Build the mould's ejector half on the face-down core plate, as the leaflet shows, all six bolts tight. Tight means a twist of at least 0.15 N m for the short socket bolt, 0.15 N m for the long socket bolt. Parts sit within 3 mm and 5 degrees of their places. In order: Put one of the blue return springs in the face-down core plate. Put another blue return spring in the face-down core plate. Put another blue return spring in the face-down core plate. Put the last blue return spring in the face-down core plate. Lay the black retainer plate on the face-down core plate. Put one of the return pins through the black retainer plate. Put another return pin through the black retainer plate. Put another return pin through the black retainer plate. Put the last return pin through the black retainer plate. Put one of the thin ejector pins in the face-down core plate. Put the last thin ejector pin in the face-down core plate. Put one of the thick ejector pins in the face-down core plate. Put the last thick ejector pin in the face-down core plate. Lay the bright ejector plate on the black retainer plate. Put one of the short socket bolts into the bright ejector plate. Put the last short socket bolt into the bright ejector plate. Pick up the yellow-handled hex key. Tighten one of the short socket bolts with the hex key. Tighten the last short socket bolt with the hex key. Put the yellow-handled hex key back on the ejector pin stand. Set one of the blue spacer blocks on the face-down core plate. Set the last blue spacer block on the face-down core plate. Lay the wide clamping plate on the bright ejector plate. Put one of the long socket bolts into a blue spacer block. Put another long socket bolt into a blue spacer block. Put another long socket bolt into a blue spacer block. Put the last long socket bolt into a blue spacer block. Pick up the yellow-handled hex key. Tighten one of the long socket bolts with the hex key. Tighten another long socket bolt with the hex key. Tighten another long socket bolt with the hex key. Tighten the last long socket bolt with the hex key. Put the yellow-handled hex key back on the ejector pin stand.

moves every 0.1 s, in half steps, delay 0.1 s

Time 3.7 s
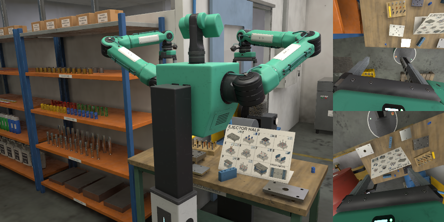C513 R609547652500600500431500572110e657506574 L501542708499600500569500428110e419499666

hold
hold
hold
hold
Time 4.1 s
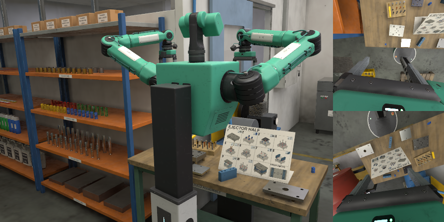C513 R609547652500600500431500572110e657505573 L501541708499600500569500428110e419499666

B501501503
B502503512
B504506522
B507509532
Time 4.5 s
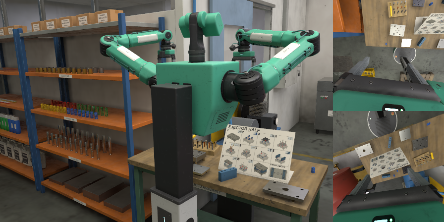C513 R607547654500600500429500571110e657505576 L498541708499600500571501429110e417499665

B509513542
B511515552
B512517560
B513519565
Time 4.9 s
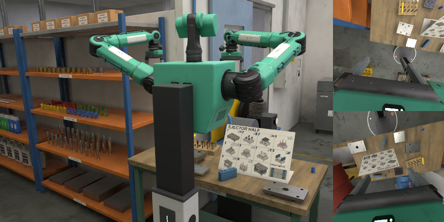C513 R589547676500600500419500559110e651505607 L473542711499600499581500442110e399499654

L499496492 B514522572
B514522574
B515523578
B515523578
